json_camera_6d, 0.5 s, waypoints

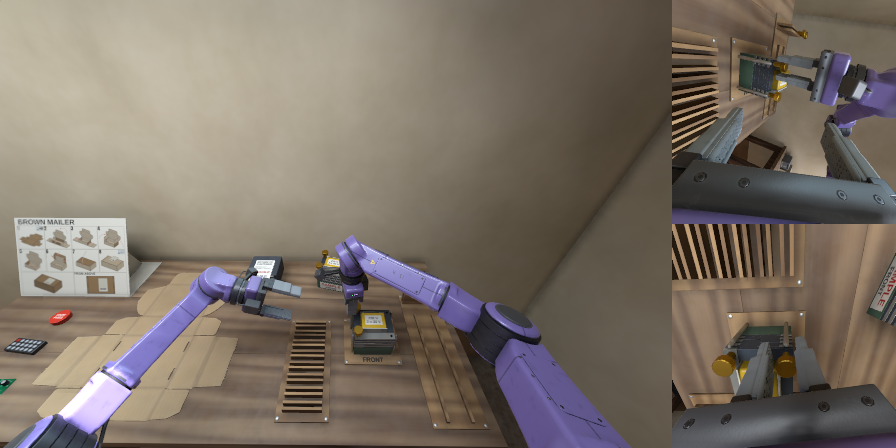R 44 250 702, 1 84 54, -15 -54 83, 28. L -121 217 626, 94 29 19, 35 -78 -52, 94. Base. Camera 1565, 0 -83 -56
{"right": {"position": [0.044, 0.250, 0.702], "rotation": [-0.989, 0.086, -0.119, -0.147, -0.536, 0.831], "gripper": 0.028}, "left": {"position": [-0.121, 0.217, 0.626], "rotation": [0.006, -0.556, 0.831, 0.345, -0.779, -0.524], "gripper": 0.094}, "base": [0.000, 0.000, 0.000]}

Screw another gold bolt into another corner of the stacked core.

{"right": {"position": [0.067, 0.245, 0.709], "rotation": [-0.989, 0.084, -0.120, -0.146, -0.540, 0.829], "gripper": 0.028}, "left": {"position": [-0.121, 0.217, 0.626], "rotation": [0.008, -0.555, 0.832, 0.343, -0.780, -0.524], "gripper": 0.094}, "base": [0.000, 0.000, 0.001]}
